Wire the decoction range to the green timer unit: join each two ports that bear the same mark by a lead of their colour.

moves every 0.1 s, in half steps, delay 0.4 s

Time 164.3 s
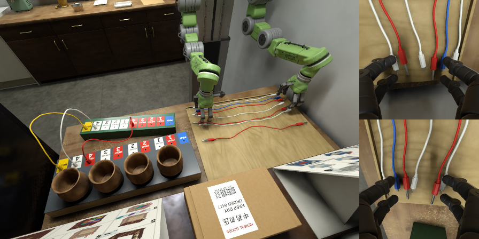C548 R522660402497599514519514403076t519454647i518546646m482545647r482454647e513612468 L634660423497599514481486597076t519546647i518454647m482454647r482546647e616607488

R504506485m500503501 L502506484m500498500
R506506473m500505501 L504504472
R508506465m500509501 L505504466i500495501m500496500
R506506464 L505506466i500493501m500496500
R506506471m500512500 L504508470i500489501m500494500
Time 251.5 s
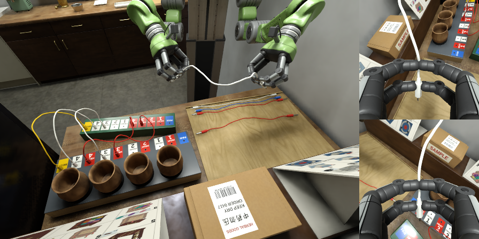C548 R495584373547562437436475427000t519495628i518506629m482510628r482490629e477588475 L555585359446562443445525579000t519504630i518494630m482490629r482510628e587587460

B505488453
B503493471
B501497486
B502497485
B505494469
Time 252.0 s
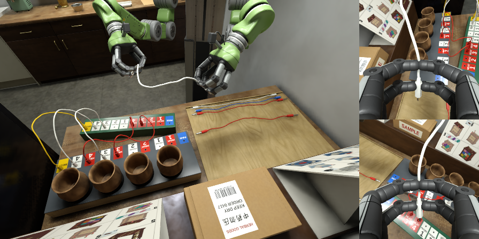C548 R450585383534562429423476441000t519495628i518506630m482510628r482490629e457588487 L506585357437563455462526589000t519504630i518494630m482490629r482510628e561587450

B508490451
B510486440
B511485439
B509487445
B506491460
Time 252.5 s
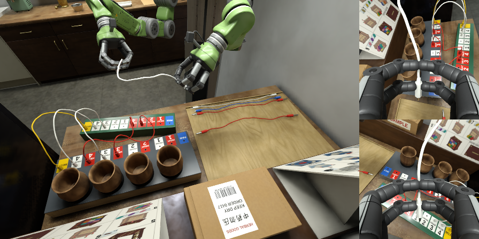C548 R435584391526562426417475450000t519495628i518506629m482510628r482490629e448588493 L488585359431562461471525592000t519504630i518494630m482490629r482510628e549587446

B503496479
hold
hold
L505502497
hold
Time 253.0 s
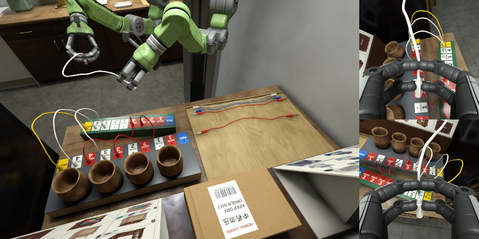C548 R401585408514562423410476464000t519495628i518506629m482510628r482490629e435588506 L448585368427563473487526596000t519504630i518494630m482490629r482510628e526587443

hold
hold
hold
hold
hold
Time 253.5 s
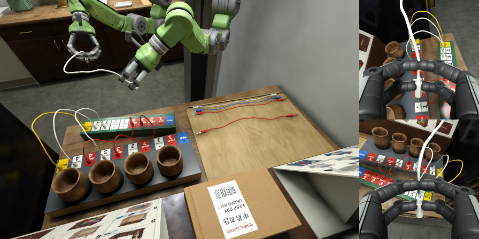C548 R403585407514562423410476464000t519495628i518506629m482510628r482490629e435588506 L451585367426562473487526596000t519504630i518494630m482490629r482510628e526587443

hold
hold
hold
hold
hold
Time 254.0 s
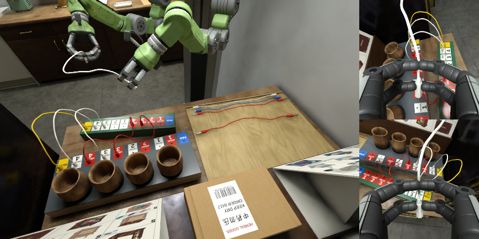C548 R403585407514562423410476464000t519495628i518506629m482510628r482490629e435588506 L451585367426562473487526596000t519504630i518494630m482490629r482510628e526587443

hold
hold
hold
hold
hold
hold
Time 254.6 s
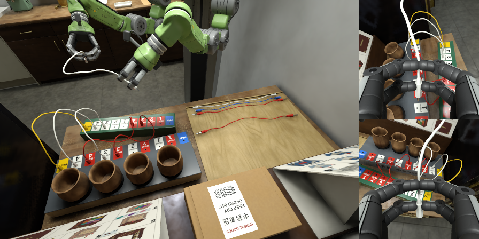C548 R403585407514562423410476464000t519495628i518506629m482510628r482490629e435588506 L450585367426562473487526596000t519504630i518494630m482490629r482510628e526587443

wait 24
R507506496496502499500 L509506498499498502500
R515516490495504496500 L516516494500496506500
R527532478489508495500 L527532485501492513500
R538544469486512492500 L539546478501488517500
R546558461482516491500 L550560470500484521500
R549566458479518488500 L557568466501482525500
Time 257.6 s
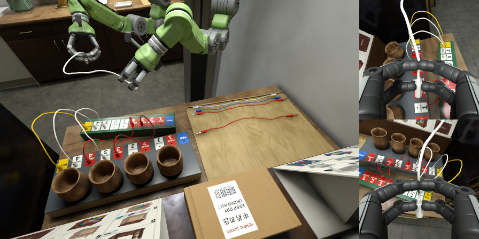C548 R404586406514561422409476466000t519495628i518506629m482510628r482490629e436590506 L452586367426561472485525596000t519504630i518494630m482490629r482510628e527589443

R546574461475520487500 L555574468501480527500
R538576467473522486500 L547576474501480527500
R525578478473522486500 L532578482501478527500
R513580489473522486500 L519580491500478529500
R504582499473522486500 L509584496500478529500
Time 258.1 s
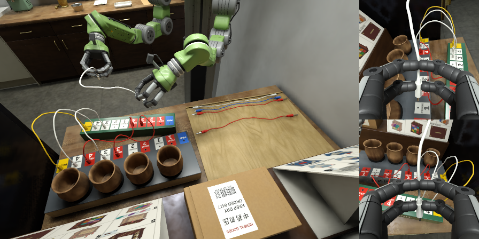C548 R415602395507546411403481483000t519495628i518506629m482510628r482490629e447606511 L464602358420546462467520592000t519504630i518494630m482490629r482510628e537605449

R499582502473522486500 L502582499500478529500
R496574501475520487500 L492574498501480527500
R495562495476516489500 L481562495499484525500
R494546486479512494500 L459546491497488518500
R492532475484508498500 L442532486496492513500
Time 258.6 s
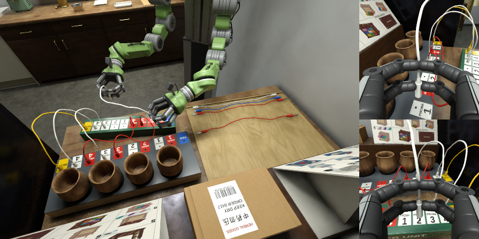C548 R418622392493524403400492505000t519495628i518506630m482510628r482490629e456622521 L469623355420526447447508584000t519504630i518494630m482490629r482510628e542621461

R491516464488504499500 L424516481495496511500
R492508460489502501500 L416510481493498509500
R494504463491500502500 L420502482494500507500
R496504470493500502500 L431502487495500505500
R497500481 L450498492
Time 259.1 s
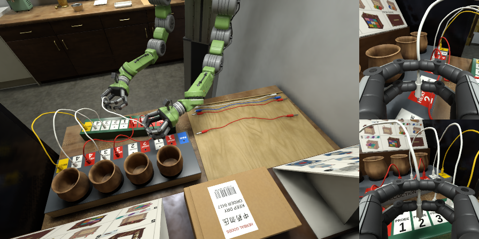C548 R416634386485509402401499515000t519495628i518506630m482510628r482490629e456630519 L457634351422512439438500579000t519504630i518494630m482490629r482510628e537627460

R499498489498500501500 L468498495498500501500
R501498496 L485494500
L496496501
hold
L501498502
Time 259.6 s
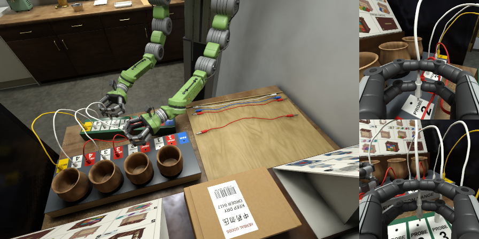C548 R415635379484503401401499516000t519495628i518506630m482510628r482490629e454631512 L441635347422507438438501578000t519504630i518494630m482490629r482510628e529625453

hold
hold
R501496502
hold
R501496502
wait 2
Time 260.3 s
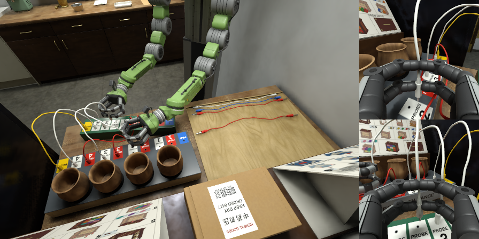C548 R415635378484503401401499516000t519495628i518506630m482510628r482490629e454631512 L441635346422507438438501579000t519504630i518494630m482490629r482510628e528625452

hold
hold
hold
hold
hold
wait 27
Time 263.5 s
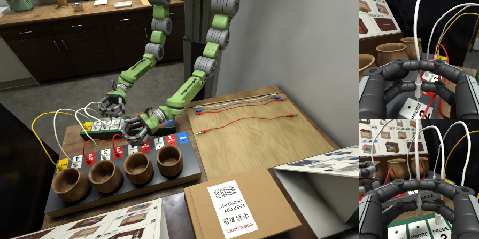C548 R415635378484503401401499516000t519495628i518506630m482510628r482490629e454631512 L441635346422507438438501579000t519504630i518494630m482490629r482510628e528625452

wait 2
R501510496498500499500 L505508491499500502500
R503522490 L508520479
R503526488 L507524475
R503522490 L505522481
R503516497 L504516493
R502510501 L502510501
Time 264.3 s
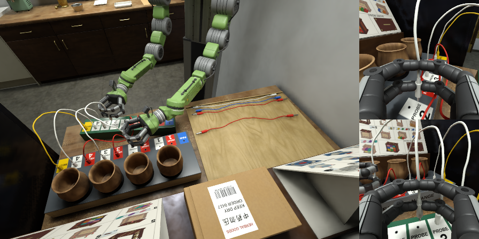C548 R415636378484503401401499516000t519495628i518506630m482510628r482490629e454632511 L441637345422506438438500579000t519504630i518494630m482490629r482510628e528625450

R501508504 L501508504
R501506504 L501508504
R501512502 L501512502
R499514502 L501512502
R499510502 L501510502501500498500
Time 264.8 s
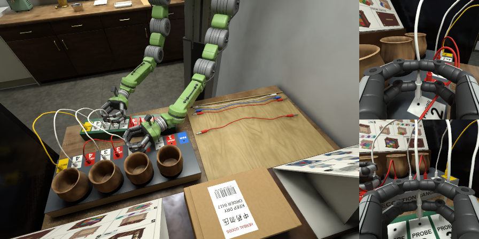C548 R415641376484502401401499516000t519495628i518506630m482510628r482490629e454634510 L442642341422506438438500579000t519504630i518494630m482490629r482510628e527625448

R501508502r500533471 L501508502501500496500
R501508502 L501508502
hold
hold
hold
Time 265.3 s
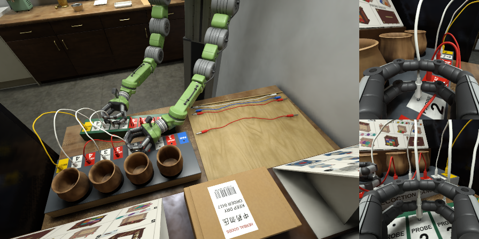C548 R415644376484502401401499516000t519495628i518506630m482510628r482490629e453635509 L442644342422506438438501579000t519504630i518494630m482490629r482510628e527625447

hold
hold
hold
R501514502 L501512502502500499500
R501524502 L501522502
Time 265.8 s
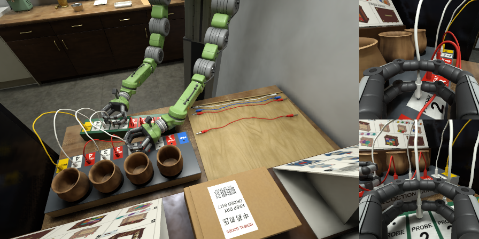C548 R415644376484502401401499516000t519495628i518506630m482510628r482490629e453635509 L442645342422507438438501579000t519504630i518494630m482490629r482510628e527625447

R501532502 L501532502
R500536500500500500500 L501540502
R500532500500500500500 L501540502500500500500
R499532502500500500500m500468472 L501538502499500502500
L501536502499500502500
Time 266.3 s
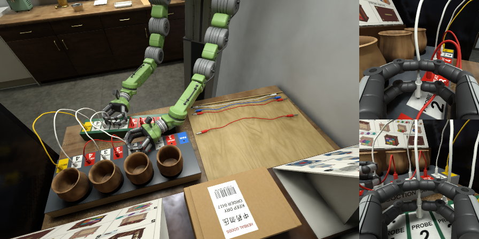C548 R415646376484501401401499516000t519495628i518506630m482510628r482490629e453636509 L442646342422507438438501579000t519504630i518494630m482490629r482510628e526625446

hold
hold
hold
R500514500 L500514500
R500500500 L500500500
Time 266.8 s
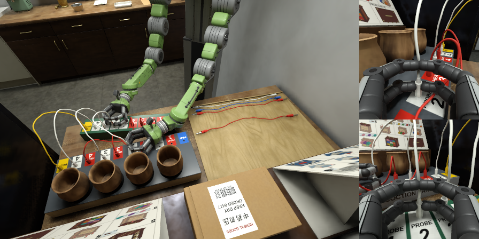C548 R415646376484499401401498516000t519495628i518506630m482510628r482490628e453637508 L442647342422504438438501579000t519504630i518494630m482490629r482509628e526625445

R500496500 L500494500
R499494502 L500492500
R501492502
hold
hold
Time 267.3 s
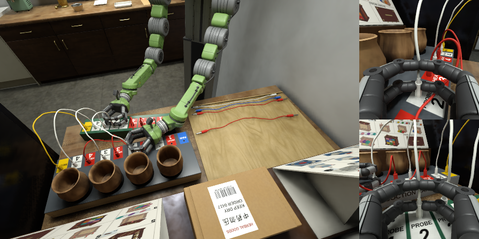C548 R415646376484501401401499516000t519495628i518506630m482510628r482490628e453637509 L442647342422506438438501579000t519504630i518494630m482490628r482510628e527626447

R501496502 Li500534467m500533472r500468472
R501498502 L501494502t499487494i500525485m500524489r500476489
R501502502 L503496503t500514512i500493510m500495512r500506512
R501506502 L507496506t500535515i500464516m500472516r500528516
R500508500 L518496516t500542512i500457512m500462514r500538515
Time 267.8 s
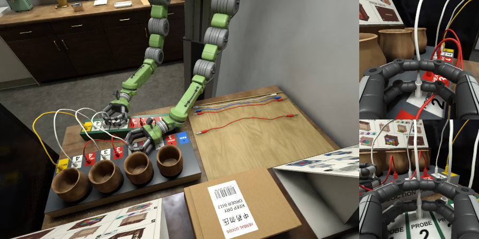C548 R415646376484501401401499516000t519495628i518506630m482510628r482490628e453637509 L442647342422506438438501579000t519504630i518494630m482490629r482510628e527626447

L538496527501500498500t500529505i500463506m500468507r500532507
L566496539505500497500t499511501i500486501m500485502r500515502
L582488540505500495500t500501500i500498500m500497500r500503500
L592480534508500492500
L592468528509500490500
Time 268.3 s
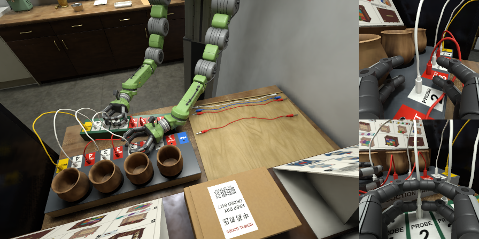C548 R415646376484500401401499516000t519495628i518506630m482510628r482490628e453637509 L447646345422506438438501579073t519545647i518456647m482457647r482543647e531629452

L576466519509502490500
L554474513507502491500
L529486506
L510496503
hold
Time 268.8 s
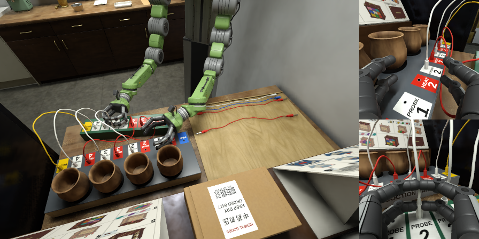C548 R415646376484500401401499516000t519495628i518506630m482510628r482490628e453637509 L469641354422516439438500579077t519546647i518453647m482454647r482547647e542632465

hold
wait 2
L498500499
hold
L498500499
L498500499
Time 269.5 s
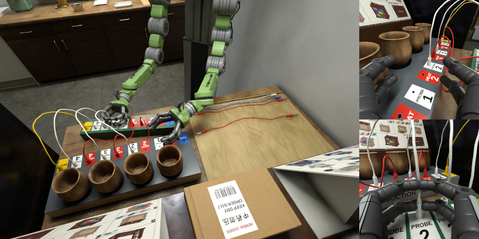C548 R415646376484500401401499516000t519495628i518506630m482510628r482490628e453637509 L472639354422518440438500579076t519546647i518453647m482454647r482547647e544632466

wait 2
R501506502t499519487i500470474m500471479r500530478 L500488500499502496500
R501504502t500501506i500489500m500489502r500511502 L500474500500506494500
R501502504t500474516i500524515m500521516r500479516 L498456499499510489500
R502498509t500462515i500539514m500533516r500468516 L498444501499512483500
R505490520t499463509i500545510m500540511r500460511 L496434499499514481500
R508486544501500498500t499482502i500525503m500526504r500478504 L498428501499514481500
R510474569505500497500t499496500i500508500m500523502r500492501 L498422506499516481500
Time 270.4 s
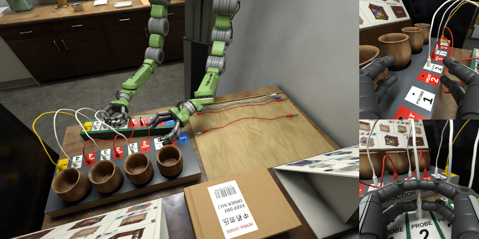C548 R415646377484500401401499516000t519492634i518506635m482510632r482489632e453637510 L472636354421521442441502581076t519546647i518453647m482454647r482547647e543630464

R511462586509500498500m500517500r500501500 L497418510498518479500
R513450585515498500500t500499500i500499500m500502500 L493420510498518477500
R512436568520494502500i500499500m500495500e516480548 L487424511498516479500
R510418538525488507500m500493500 L476436512499514481500
R507406512528482512500 L468448516500514484500
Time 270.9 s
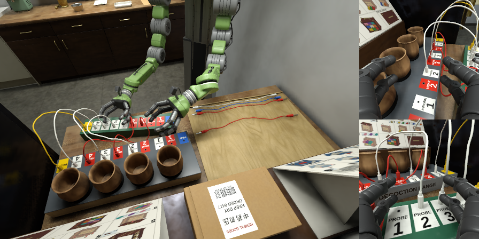C548 R417644386484504401401500516076t518455646i518547647m482550647r482453647e458638522 L471618354419534452453512587076t519546647i518453647m482454647r482547647e541620454

R502396501529478514500 L464452519500514484500
R500390500529478514500 L464452523500512485500
R494392507529478514500m500499500 L464452525498512485500
R488398513529478516500 L466456524497510487500
R469406522529478516500 L467456522499510487500
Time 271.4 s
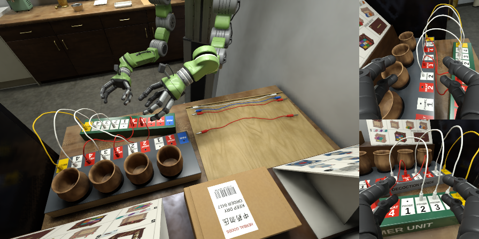C548 R420625397493523403400491505076t518454647i518546647m482547647r482454647e457630524 L466602358420547463468520593076t519546647i518453647m482454647r482547647e536607446

R452414530527478514500 L469464522499510487500
R438422535527480514500 L469468520499508489500
R438430536525482513500 L472470519500508492500
R450444532520486510500 L479474515500506494500
R466460524513490506500 L486482513499504496500
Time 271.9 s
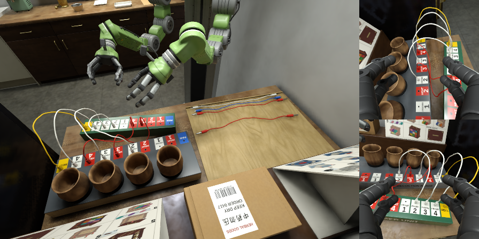C548 R416599400506547412404479482076t518454647i518546647m482546647r482454647e444611509 L457591363423557470480524595076t519546647i518453647m482454647r482547647e530596442

R484478514507494504500 L493490509
hold
hold
hold
hold
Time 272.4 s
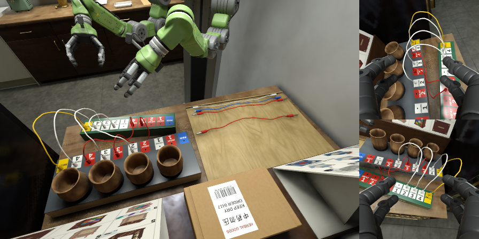C548 R403585408513561422409476466076t518454647i518546647m482546647r482454647e433594504 L451585367426562474487525596076t519546647i518453647m482454647r482547647e526590441

hold
R501502502 L503500503
hold
L503498503
hold
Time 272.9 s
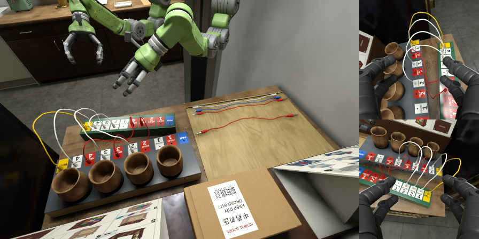C548 R403585408513562423410475465076t518454647i518546647m482546647r482454647e433594503 L451585367426562474487525596076t519546647i518453647m482454647r482547647e526590440

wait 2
B499501505
B497504518
R504498501 B494508537
B491511552
B489513560
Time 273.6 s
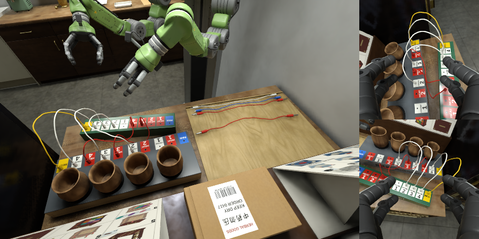C548 R403585408513562423410475465076t518454647i518546647m482546647r482454647e434594503 L451585367426562474487525596076t519546647i518453647m482454647r482547647e526590441

B489513559
B491511550
B494507533
B497503516
B499503514
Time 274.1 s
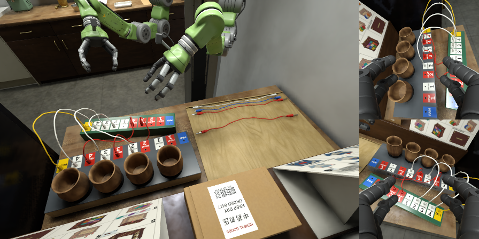C548 R432585391525562426416475451076t518454647i518546647m482546647r482454647e448594490 L486585359431562462472525593076t519546647i518453647m482454647r482547647e550590445

L491500502501500498500 B497507527
B495512546
L518498503 B493515558
B492516561
B493515554
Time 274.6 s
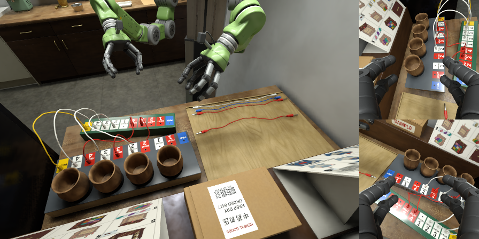C548 R450585384533562429422475443076t518454647i518546647m482546647r482454647e457594483 L507585357435562455463525589076t519546647i518453647m482454647r482547647e563590448

B495511540
B497505521
B499502512
B499505521
B498510539
